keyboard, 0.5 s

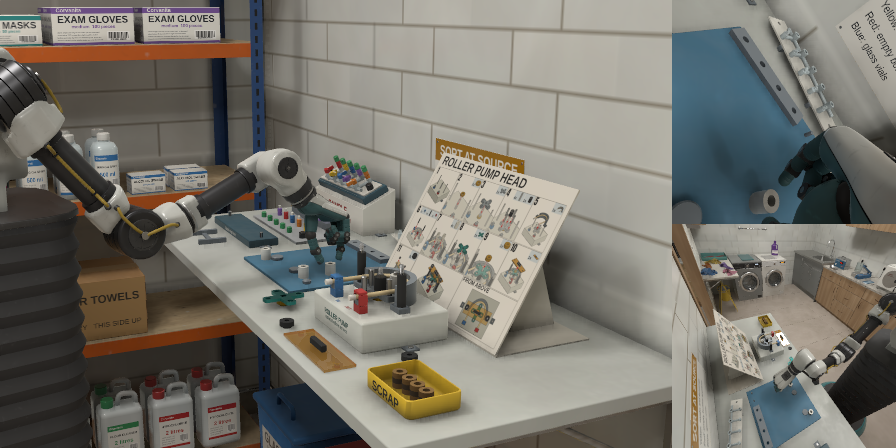R -14 506 1784, 13 98 -17, 79 0 62, 19, tips 15 23 124, 15 70 125, 6 43 74, -10 40 66, -22 39 59. Base. Camera 554, 0 24 97, 100 0 0

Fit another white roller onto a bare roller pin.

> f9 x1 thumb 0 2 0 index 0 -2 0
